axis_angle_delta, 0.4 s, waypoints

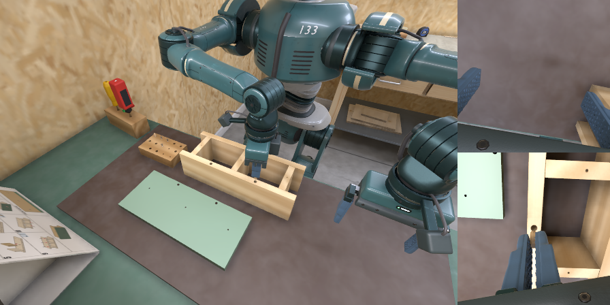R 408 112 1007, 0 0 -100, -90 -43 0, 6. L 419 376 1034, 0 0 -100, 16 -99 0, 110. Base. Camera 735 294 1429, -55 -46 -70, -62 78 -2

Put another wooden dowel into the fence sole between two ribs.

right position: 0.0 0.0 -0.2; rotation: -0.19 0.03 -0.98 0.3; gripper: 0.0
left position: 0.1 -0.1 -0.1
base: -0.1 0.0 0.0
